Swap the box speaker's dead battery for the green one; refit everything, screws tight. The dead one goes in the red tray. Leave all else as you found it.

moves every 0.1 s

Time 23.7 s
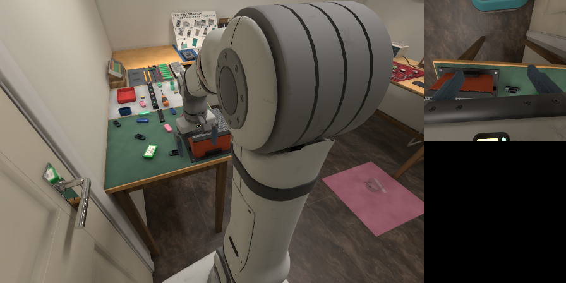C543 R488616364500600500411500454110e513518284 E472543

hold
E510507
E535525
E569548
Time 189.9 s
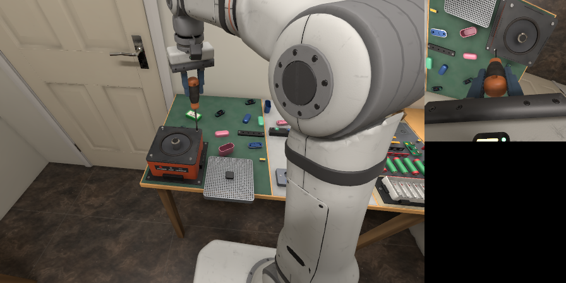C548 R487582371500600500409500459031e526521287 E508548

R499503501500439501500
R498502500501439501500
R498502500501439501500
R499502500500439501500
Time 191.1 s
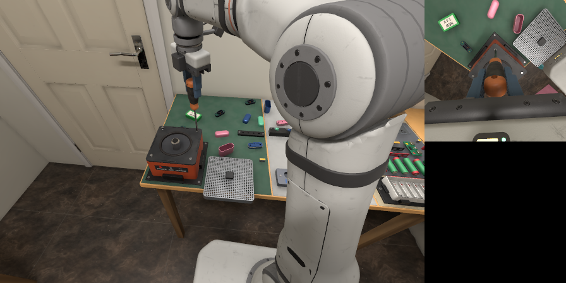C548 R487582371500600500563500422031e526521287 E508548

R500494500499503501500
R500494500500523501500
R500497501500545500500
R499499501500557500500
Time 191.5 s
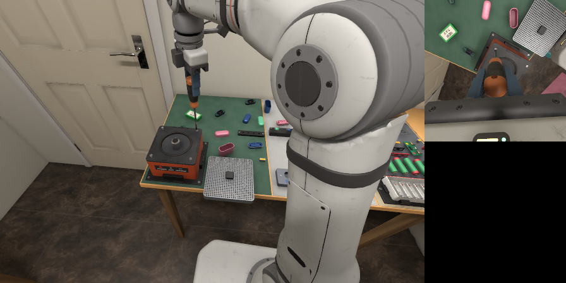C548 R487581371500600500544500410031e526521287 E508548

R500499501500560500500
R500500500500560500500
R501500500499560500500
R500500500499560500500
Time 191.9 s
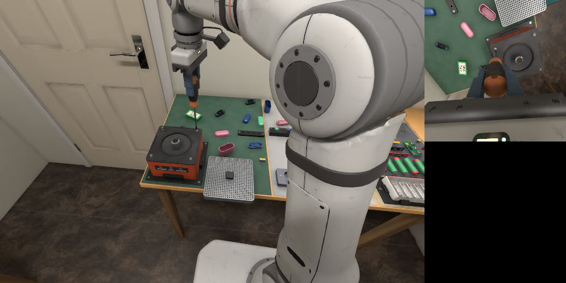C548 R487580371500600500452500412031e526521287 E508548

R501499501500560500500
R501499500500559500500
R501500500500559500500
R501500500500560500500
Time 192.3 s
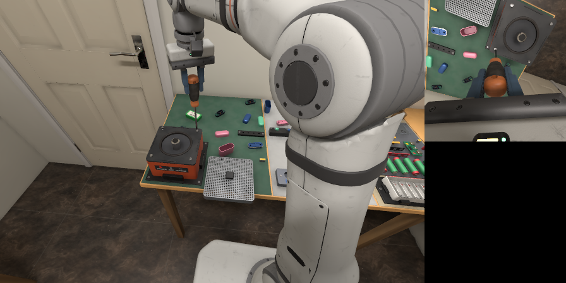C548 R487580371500600500402500478031e526521287 E508548

R500500500500560500500
R500499499500560500500
R500499499500560500500
R501499499500560500500
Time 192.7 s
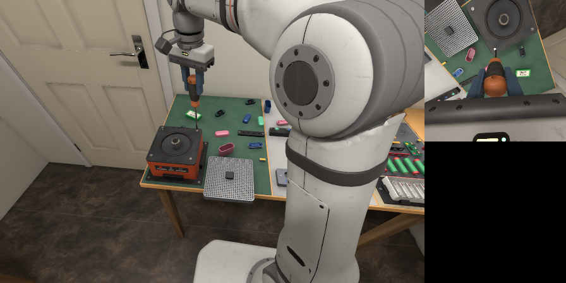C548 R487580371500600500414500551031e526521287 E508548

R501500499500560500500
R500500499500560500500
R500500499500559500500
R500499499500559500500
